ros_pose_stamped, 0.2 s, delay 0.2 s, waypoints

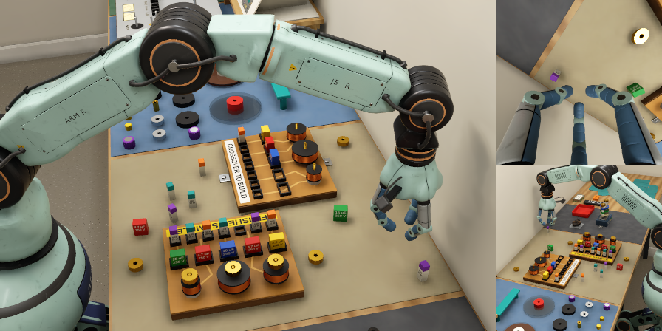R 598 -181 90, 1 1 -100, -15 99 1, 24, tips 0 -20 147, 17 10 147, -18 10 146. Base. Camera 224 -832 809, 14 77 -63, 98 -21 -5
pose: {position: {x: 0.5981, y: -0.1808, z: 0.0897}, orientation: {x: -0.073, y: 0.997, z: 0.003, w: 0.004}}
gripper: {position: 0.0242}
thumb: {thumb_x: 0.0000, thumb_y: -0.0200, thumb_z: 0.1466}
index: {index_x: 0.0172, index_y: 0.0100, index_z: 0.1466}
middle: {middle_x: -0.0180, middle_y: 0.0098, middle_z: 0.1465}
base: {forward: 0.0000, left: 0.0000, turn_left: 0.000}

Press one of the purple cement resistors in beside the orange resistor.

pose: {position: {x: 0.6211, y: -0.2271, z: 0.0752}, orientation: {x: -0.079, y: 0.997, z: -0.001, w: 0.009}}
gripper: {position: 0.0232}
thumb: {thumb_x: 0.0000, thumb_y: -0.0201, thumb_z: 0.1467}
index: {index_x: 0.0171, index_y: 0.0095, index_z: 0.1468}
middle: {middle_x: -0.0177, middle_y: 0.0093, middle_z: 0.1468}
base: {forward: 0.0006, left: 0.0001, turn_left: 0.000}
